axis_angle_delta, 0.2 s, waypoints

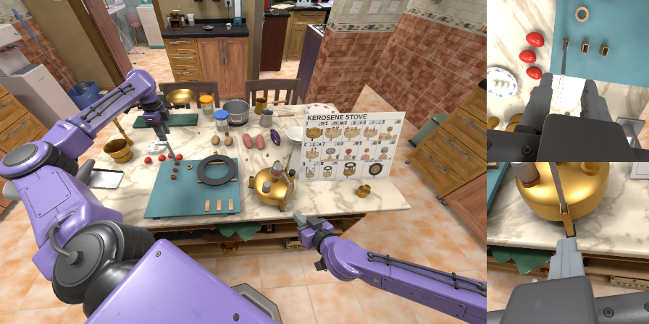R 441 11 104, 53 63 -57, 77 -64 0, 0. L 428 602 233, 0 0 -100, -84 -54 0, 34. Base. Head 31 49. Camera 117 41 702, 56 34 -75, 51 -86 0

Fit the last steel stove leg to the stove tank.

right position: 0.0 0.0 0.0
left position: -0.1 1.2 -0.9; rotation: 0.27 0.13 0.95 1.8
head: -0.1 0.0
